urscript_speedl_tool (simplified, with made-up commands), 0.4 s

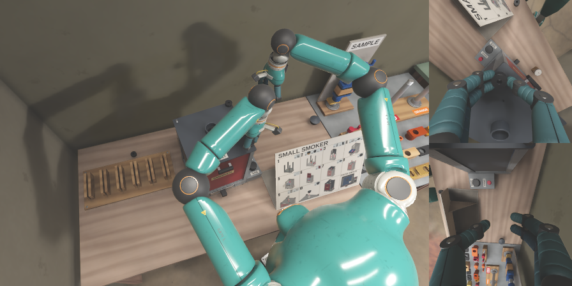R 205 723 636, -1 100 1, -41 -1 91, 35, tips 0 -27 145, 12 25 147, -12 25 147. L 130 757 449, 0 100 0, -45 0 -89, 18, tips 0 18 146, 12 -17 146, -12 -17 147. Base. Camera 1109, 1 86 51, 100 -1 0

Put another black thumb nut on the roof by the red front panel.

right: speedl(in_tool([0.000, 0.000, 0.000, 0.00, 0.00, 0.00]), a=5)
right: rq_move(184)
right: set_thumb([0.000, 0.000, 0.000])
right: set_index([0.000, 0.000, 0.000])
right: set_middle([0.000, 0.000, 0.000])
left: speedl(in_tool([0.000, 0.001, 0.007, 0.00, 0.00, 0.01]), a=5)
left: rq_move(212)
left: set_thumb([0.000, 0.022, -0.001])
left: set_index([0.000, -0.020, -0.001])
left: set_middle([0.000, -0.020, -0.001])
set_base([0.000, 0.000, 0.000])
